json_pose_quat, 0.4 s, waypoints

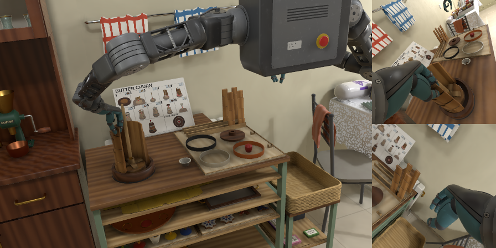R 459 -260 272, 0 0 -100, 98 18 0, 24, tips 15 28 124, 24 66 125, 6 66 126, -10 41 66. L 296 606 235, 7 -4 -100, -67 73 -7, 3, tips 15 -38 124, 24 -55 125, 6 -56 125, -11 -43 55. Base. Camera -975 679 749, 89 -26 -38, -31 -95 -8
{"right": {"position": [0.459, -0.260, 0.272], "rotation": [0.002, -0.642, -0.767, 0.000], "gripper": 0.024, "thumb": [0.015, 0.028, 0.124], "index": [0.024, 0.066, 0.125], "middle": [0.006, 0.066, 0.126], "ring": [-0.010, 0.041, 0.066]}, "left": {"position": [0.296, 0.606, 0.235], "rotation": [0.024, -0.363, 0.931, -0.029], "gripper": 0.003, "thumb": [0.015, -0.038, 0.124], "index": [0.024, -0.055, 0.125], "middle": [0.006, -0.056, 0.125], "ring": [-0.011, -0.043, 0.055]}, "base": [0.000, 0.000, 0.000]}

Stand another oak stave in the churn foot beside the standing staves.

{"left": {"position": [0.298, 0.606, 0.225], "rotation": [0.023, -0.357, 0.934, -0.023], "gripper": 0.000, "thumb": [0.017, -0.056, 0.117], "index": [0.022, -0.047, 0.122], "middle": [0.006, -0.046, 0.121]}}
